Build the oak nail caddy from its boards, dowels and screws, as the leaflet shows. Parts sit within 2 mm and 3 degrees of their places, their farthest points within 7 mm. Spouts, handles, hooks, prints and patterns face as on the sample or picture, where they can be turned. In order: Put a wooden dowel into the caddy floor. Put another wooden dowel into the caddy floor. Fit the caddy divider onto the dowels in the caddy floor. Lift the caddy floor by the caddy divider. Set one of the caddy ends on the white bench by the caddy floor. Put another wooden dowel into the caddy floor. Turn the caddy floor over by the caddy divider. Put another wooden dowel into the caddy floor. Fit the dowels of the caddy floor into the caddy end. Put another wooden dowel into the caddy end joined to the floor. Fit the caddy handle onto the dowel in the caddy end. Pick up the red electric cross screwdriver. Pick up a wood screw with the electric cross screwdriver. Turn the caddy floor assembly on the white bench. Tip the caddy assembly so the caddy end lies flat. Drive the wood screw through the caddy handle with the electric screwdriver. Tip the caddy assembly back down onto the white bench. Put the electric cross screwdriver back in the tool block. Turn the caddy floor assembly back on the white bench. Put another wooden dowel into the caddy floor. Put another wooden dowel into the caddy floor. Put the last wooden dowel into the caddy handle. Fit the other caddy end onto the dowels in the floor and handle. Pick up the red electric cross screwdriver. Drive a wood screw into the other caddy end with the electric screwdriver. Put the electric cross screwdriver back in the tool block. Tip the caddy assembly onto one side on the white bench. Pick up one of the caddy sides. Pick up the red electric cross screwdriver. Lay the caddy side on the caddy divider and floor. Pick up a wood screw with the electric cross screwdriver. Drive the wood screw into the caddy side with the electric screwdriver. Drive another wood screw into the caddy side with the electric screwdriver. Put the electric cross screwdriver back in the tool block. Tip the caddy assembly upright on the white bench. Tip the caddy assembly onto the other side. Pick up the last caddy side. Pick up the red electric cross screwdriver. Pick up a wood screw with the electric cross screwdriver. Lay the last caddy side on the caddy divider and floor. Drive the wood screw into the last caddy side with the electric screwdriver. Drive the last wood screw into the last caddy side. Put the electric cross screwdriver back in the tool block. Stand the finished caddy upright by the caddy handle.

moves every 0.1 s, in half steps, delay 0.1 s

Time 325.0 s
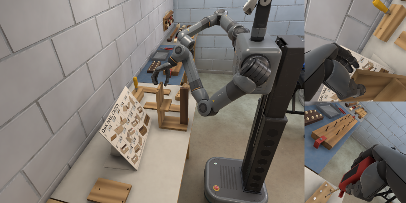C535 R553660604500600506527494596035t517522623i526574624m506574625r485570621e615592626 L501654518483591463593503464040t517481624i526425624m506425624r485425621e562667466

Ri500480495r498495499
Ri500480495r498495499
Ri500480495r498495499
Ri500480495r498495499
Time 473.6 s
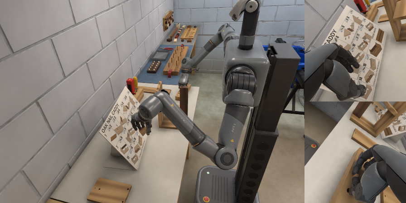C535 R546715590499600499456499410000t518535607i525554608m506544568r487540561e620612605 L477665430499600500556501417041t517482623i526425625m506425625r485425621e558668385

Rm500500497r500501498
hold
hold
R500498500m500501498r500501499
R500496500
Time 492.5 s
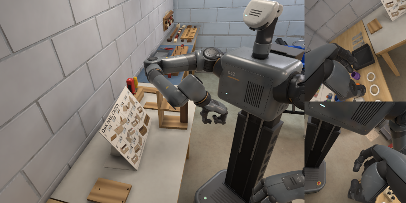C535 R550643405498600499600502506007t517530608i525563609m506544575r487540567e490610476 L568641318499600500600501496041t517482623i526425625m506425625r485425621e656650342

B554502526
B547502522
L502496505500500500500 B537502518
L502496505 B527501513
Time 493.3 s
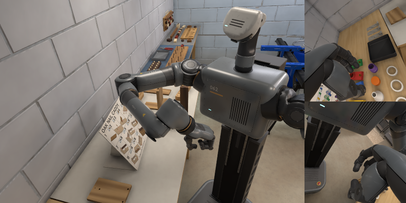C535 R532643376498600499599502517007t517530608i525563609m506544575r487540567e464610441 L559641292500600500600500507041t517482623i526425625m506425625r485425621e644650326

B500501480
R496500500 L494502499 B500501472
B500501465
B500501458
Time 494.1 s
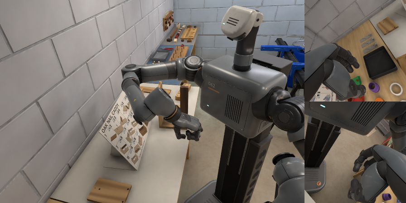C535 R522642391498600499600502495007t517530608i525563609m506544575r487540567e470610472 L530641303499600500599501485041t517482623i526425625m506425625r485425621e616650316

B500501431
B501501427
B501501423
B500501420
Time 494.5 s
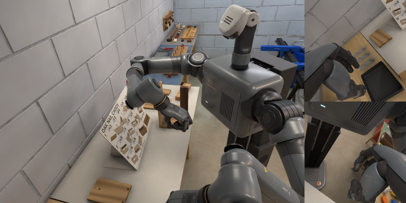C535 R515643404498600500597502477007t517530608i525563609m506544575r487540567e478610490 L507641317499600500595501468041t517482623i526425625m506425625r485425621e597650314

B500501418
B501501418
B501501417
B501501415
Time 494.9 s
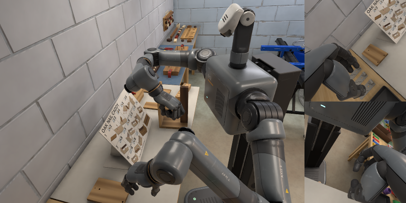C535 R510643426498600500587502451007t517530608i525563609m506544575r487540567e500610522 L478641344500600500582500443041t517482623i526425625m506425625r485425621e560650317

B501501416
B501501418
B500501420
B500501423
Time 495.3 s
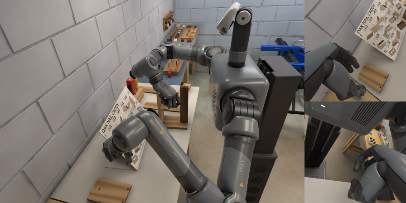C535 R510643444498600501574502433007t517530608i525563609m506544575r487540567e519610537 L461641371500600500567500426041t517482623i526425625m506425625r485425621e539650325

B501501428
B501501432
B501501435
B501502440
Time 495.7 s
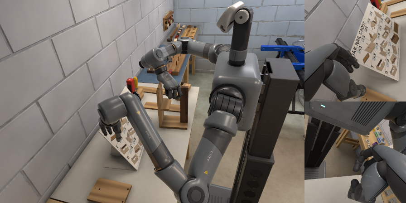C535 R515643463498600501555502417007t517530608i525563609m506544575r487540567e550610553 L450641405500600500547500412041t517482623i526425625m506425625r485425621e511650343

B501502446
B501502452
L500500497 B501502459
B501502466
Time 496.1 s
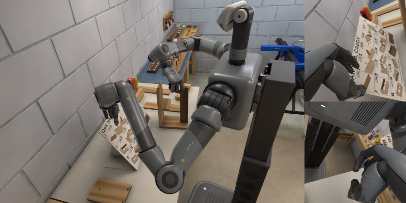C535 R521643474498600501543502410007t517530608i525563609m506544575r487540567e564610557 L447641426500600500534500406041t517482623i526425625m506425625r485425621e501650353

L500500497 B501502473
B501502480
R500500497 B500502487
L500500497
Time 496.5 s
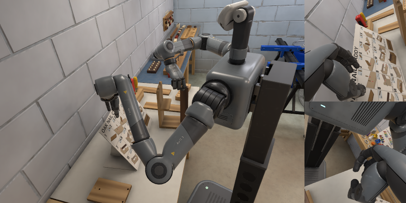C535 R524643480498600501534502406007t517530608i525563609m506544575r487540567e575610559 L446641438500600500525500403041t517482623i526425625m506425625r485425621e494650361

hold
hold
hold
hold
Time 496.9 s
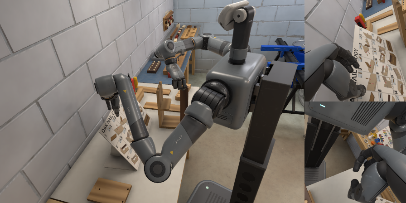C535 R524643480498600502534502406007t517530608i525563609m506544575r487540567e576610559 L446641439500600501524501403041t517482623i526425625m506425625r485425621e493650362

hold
hold
hold
B500500500
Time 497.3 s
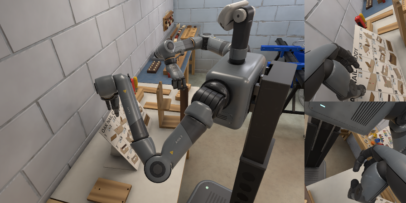C535 R524643480498600502534502406007t517530608i525563609m506544575r487540567e576610559 L446641439500600500525501403041t517482623i526425625m506425625r485425621e493650362

Lt499505501i501493500m500497500
Lt499522501i502475497m500483500r499491500
Lt499539495i504457489m500468496r497473497
Lt501544486i504458485m500455487r496459491
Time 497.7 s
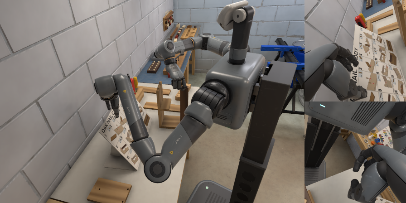C535 R524643480498600502534502406007t517530608i525563609m506544575r487540567e576610559 L446641439500600500525501403080t516502624i528401623m506409625r484415621e493650362

Lt501535482i503470485m500460484r496456483
Li502485490m500475487r497470485
Lm500489493r498484490
hold
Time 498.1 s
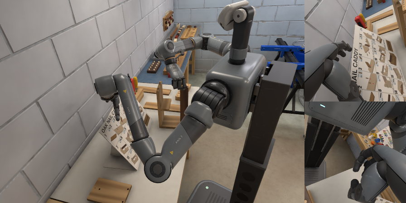C535 R524643480498600502534502406007t517530608i525563609m506544575r487540567e576610559 L446641439500600501525501403096t517536608i532372608m506371609r480372606e493650362

Li500499499
Lt500498501i500503502m500503502r500502502
L499494494t500495503i499505505m500506505r501505504
L496484485500502500500i499505504r501505504
L492470467500506500500t500496504i499505504m500505504r501505504e496472478
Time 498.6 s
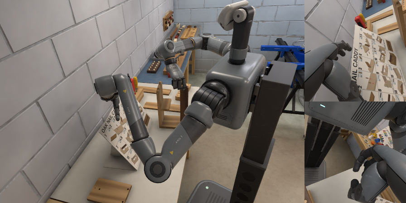C535 R524643480498600502534502406007t517530608i525563609m506544575r487540567e576610559 L446640438500600501524501403096t517534608i531374610m506373611r480372607e493649362

L488460449501510498500t500496505i499504503m500504503r500504504e497458466
L482458430501510498500t500498501i500502501m500501500r500504503e506452458
L478464418501512498500t499500500i500501501m500501501r500501501e514452453
L477478409500512500500t500499502r500501501e521458454
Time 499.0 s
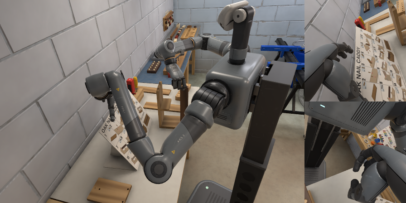C535 R524642480498600501534502406007t517530608i525563609m506544575r487540567e576610559 L443632426500600501517501402096t517530612i531378613m506377614r480378611e494639353

L476492404500512500500t500497502i500501501m500501501e527464456
L475500402501512498500t500501500e525464462
L474506407501512498500t500499500e524468468
L479524420498512499500t500497502i500502501m500501501e523472472
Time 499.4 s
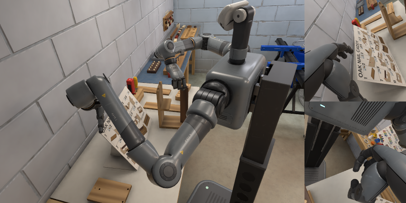C535 R524643480498600501534502406007t517530608i525563609m506544575r487540567e576610559 L437630405501600503508503400096t517529613i531379614m506378615r480378612e500632344

L483544438498512499500t500499501i500499500m500501500e524486478
L489568457500512500500t500501500i500499500e520510490
L492586474500512500500i500499500
L494598481501512498500m500499500
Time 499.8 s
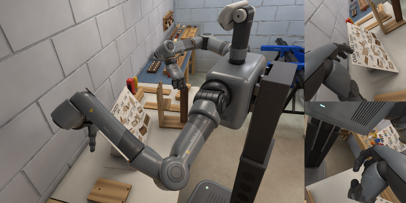C535 R524643480498600502534502406007t517530608i525563609m506544575r487540567e576610559 L434639393501600503499503400096t517528615i531378614m506379615r480378612e504632341

L495602484501512498500
L496602485500512500500
L496600485500512500500
L496600485500512500500
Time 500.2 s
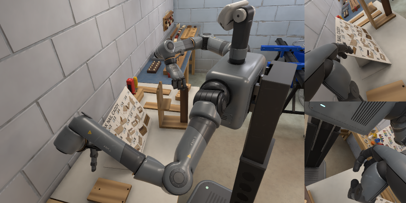C535 R524643480498600502534502406007t517530608i525563609m506544575r487540567e576609559 L433664389503600503489504401096t517529614i531379614m506378615r480378612e508641343

L497600488500512500500
L495600486500512500500e499518512
L496600485500512500500
L496598485500512500500
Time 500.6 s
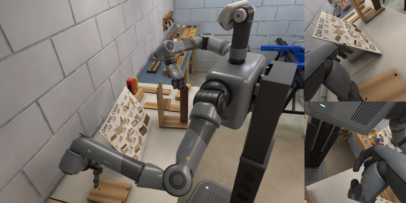C535 R524643480498600502534502406007t517530608i525563609m506544575r487540567e576609559 L432687385504600503480504402096t517529614i531379614m506378615r480378612e508646346

L497596488500510500500
L499584492500508500500
L501568496
L500546500
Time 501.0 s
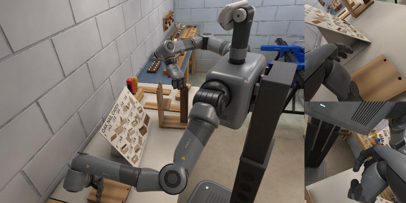C535 R524643480498600502534502406007t517530608i525563609m506544575r487540567e576609559 L431707383505600504473505404096t517529614i531379614m506378615r480378612e506651351

L502526501
L502510501
hold
hold
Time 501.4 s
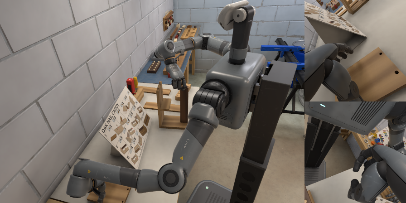C535 R524643480498600502534502406007t517530608i525563609m506544575r487540567e576609559 L432712383504600503473505404096t517529614i531379614m506378615r480378612e506652352

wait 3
L500498500
hold
L500498500
hold
hold
E501500
E515500
E543500
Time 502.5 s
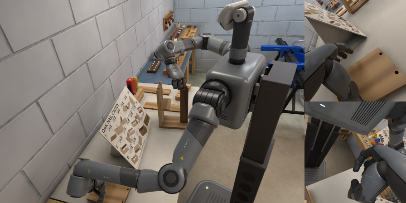C535 R524643480498600502534502406007t517530608i525563609m506544575r487540567e576609559 L432712383504600503473504404096t517529614i531379614m506378615r480378612e506652352

E577500
E606500
E623500
E625500
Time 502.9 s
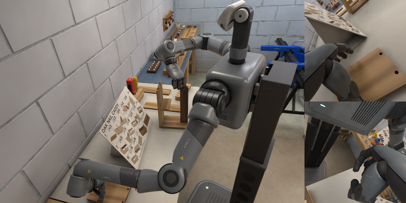C535 R524643480498600502534502406007t517530608i525563609m506544575r487540567e576609559 L432712383504600503473504404096t517529614i531379614m506378615r480378612e506652352

E610500
E581500
hold
hold
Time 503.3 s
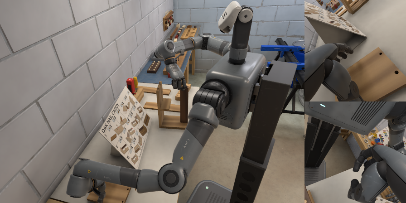C535 R524643480498600502534502406007t517530608i525563609m506544575r487540567e576609559 L432712383504600503473504404096t517529614i531379614m506378615r480378612e506652352

hold
hold
hold
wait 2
L500504502500502500500
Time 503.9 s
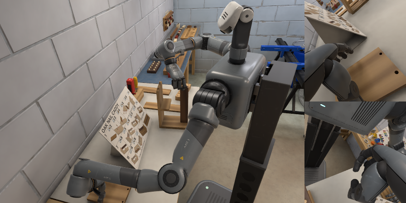C535 R524643480498600502534502406007t517530608i525563609m506544575r487540567e576609559 L432712383504600503473504404096t517529614i531379614m506378615r480378612e506652352

L500510502
L502522502
L504530502
L504534504502500500500
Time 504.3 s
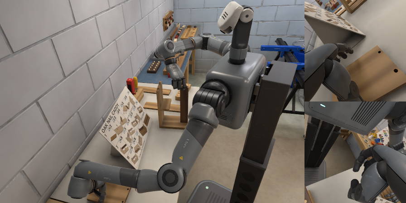C535 R524643480498600502534502406007t517530608i525563609m506544575r487540567e576609559 L432715383505600503472504404096t517529614i531379614m506378615r480378612e505653353

L504534504
L502526502
L500518500
L500510500
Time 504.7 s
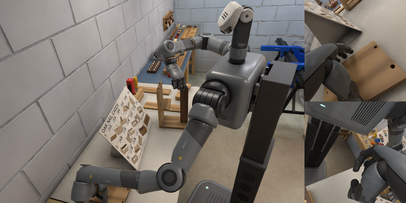C535 R524643480498600502534502406007t517530608i525563609m506544575r487540567e576609559 L432722384505600504472505404096t517529614i531379614m506378615r480378612e505655355

L502506500
L502504500t500499500
Lt500499501
hold
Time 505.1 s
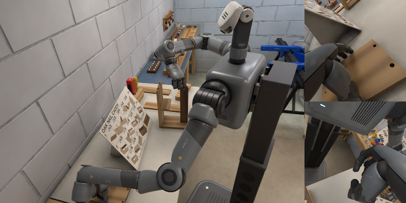C535 R525643480498600502534502406007t517530608i525563609m506544575r487540567e576609559 L432723384504600504472505404096t516530613i531379614m506378615r480378612e505655355

hold
Rt500500501i500501503m500500501 Lt500501499
Rt499493508i501510511m500501511r500499505
Rt499478515i502526516m500514533r500502525
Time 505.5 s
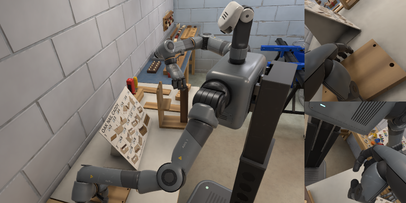C535 R524643480498600502534502406009t517528610i526566613m506544578r487540568e576609559 L432723384504600503472504404096t517530614i531379614m506378615r480378612e505655355

Rt500465514i503536512m500544546r499528549 L500502500
Rt501466507i503531504m500558537r496555549
Ri501515499m500544517r495563528
Rt500490498i501506498m500524501r497538506
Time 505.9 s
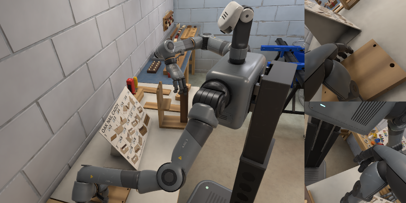C535 R524643480498600502534502406091t517492623i529603624m506596626r484587623e576609559 L432723384504600504472505404096t517530613i531379614m506378615r480378612e505655355

Rm500511499r498520498
hold
Lt500501500
Rt500505501i500496500m500492500r501494499 Lt500494503i499507505m500505504r501506504
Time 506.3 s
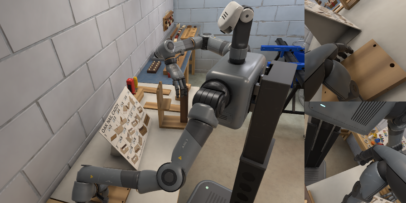C535 R524643480498600502534502406096t517488622i529604624m506607625r482606622e576609559 L432723384504600504472505404096t517530613i531379614m506378615r480378612e505655355

Rt500510502i499490501m500488500r501488499 L500500500
Rt500513501i499490500m500488500 Li499507505m500505504
Rt500514501i499492499m500488500r501489500 Li499506503m500506503r501505503
Rt500511500i499493499m500488500r501487500 Li500503501m500506504r500505503
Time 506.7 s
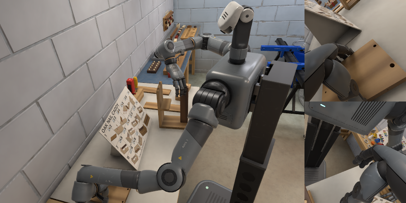C535 R524643480498600502534502406075t517501624i528592625m506593625r483594621e576609559 L432722384504600504472505404096t517527615i530385619m506384620r481384616e505655355

Rt500511500i499490500m500488500r501487500 Lm500506503
Rt500511500i499489500m500489500r501489500 Lt500495502m500506503r500504503
Rt500504500i499491500m500495500r500495500 Lt500495502m500507503r500504503
Rt500503500i500496500m500496500r500497500 Lt500495502r500505503
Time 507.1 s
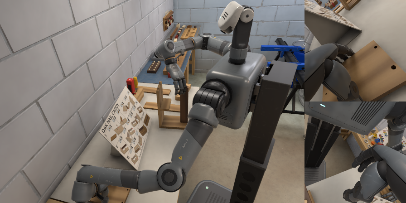C535 R525643480498600502534502406052t517512624i527581625m506580625r484580621e576609559 L432722384504600504472505404096t517524616i530387619m506386622r482389619e505655355

Rt500502500i500498500 Lt500495502m500508503r500501500
Rt500503500 Lm500508502
Ri500497500m500499500r500499500 Lt500501500
Ri500499500 Lm500508501
Lt500502499
Ri500501500 Lt500502499
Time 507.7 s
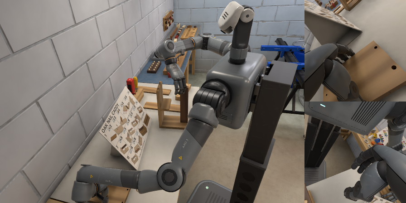C535 R525643480498600501534502406045t517515624i526577625m506578625r485578621e576609559 L432722385504600505472506404096t517523617i530387619m506390623r482390619e505655355

Lm500505502
Rm500501500
Lm500499500
Lt500494502i500503501m500502500
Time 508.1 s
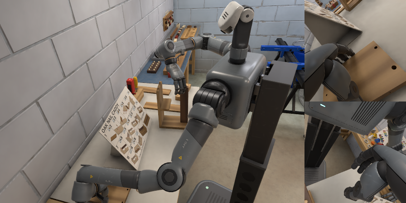C535 R525643480498600501534502406046t517515624i526578625m506578625r485578621e576609559 L432722385504600505472506404096t517525616i530387619m506390623r482390619e505655355

Lt500489504i500506502m500504500r500501500
Lt500485506i500508503m500506501r500502501
hold
Lt500486504i500507503m500507502
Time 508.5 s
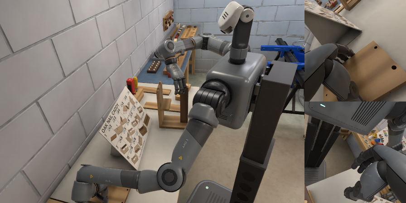C535 R525643480498600502534502406046t517515624i526578625m506578625r485578621e576609559 L432722384504600504472505404096t516521618i530390621m506390623r482391620e505655355

Lt501485504i500508503m500508502r500502501
L500506498m500508503r500503501
Li499510503r500504501
R496500500
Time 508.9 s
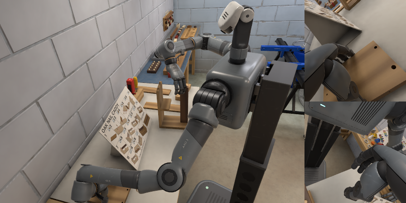C535 R525643480498600502534502406046t517515624i526578625m506578625r485578621e576609559 L432721384504600504472505404096t517518619i530389621m506390624r482390620e505655355

R494498505496504498500 L502508502
R489498511492508497500
R480496518487514493500
R475494525481520492500 Lt499489503i499510504m500509502
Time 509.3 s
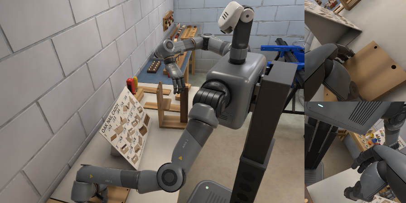C535 R522642482501600496528496404046t517515624i526578625m506578625r485578621e577611559 L432721384504600504472505404096t517518619i530390621m506390624r482391620e505655355

R469494530477524490500
R467494530475524491500
R467494530475524489500
R467494532477524488500 L502506500
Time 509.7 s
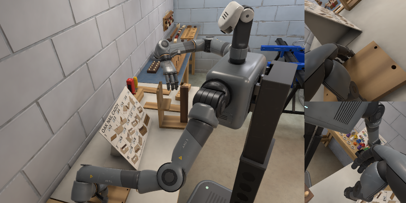C535 R516640488506597476509476403046t517515624i526578625m506578625r485578621e582616561 L432721384504600504472505404096t517518619i530389621m506391624r482391620e505655355

R467494532477526490500 L502502500
R469494532475526491500 L500494502
R471494531475526489500 L500482502
R471494529475524489500 L500464502500500502500
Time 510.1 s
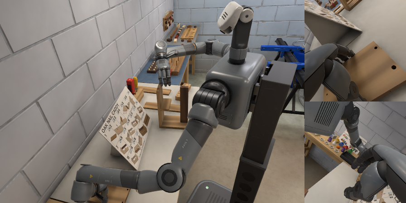C535 R509638494507590457488458410046t517515624i526578625m506578625r485578621e587621561 L432720384505600504472505404096t517518619i530389621m506390624r482390620e505655354

R471494529477524490500 L500448502500500504500
R471496531477526490500 L498434502503500506500
R473496531475526491500 L496420504507502509500
R473496531475526491500 L495410507510502515500
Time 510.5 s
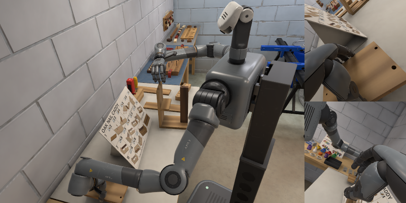C535 R502637501504580440468444424046t517515624i526578625m506578625r485578621e590626561 L432706385500600506471506404096t517518619i530389621m506390624r482390620e508652350

R473496529475524491500 L493402511510502519500
R473496529475524489500 L491398511512502521500e512482477
R473496529475526489500 L491398511512504521500e510482479
R471494529477526490500 L491398511512504521500t499491502i500511503r500505502e506486485
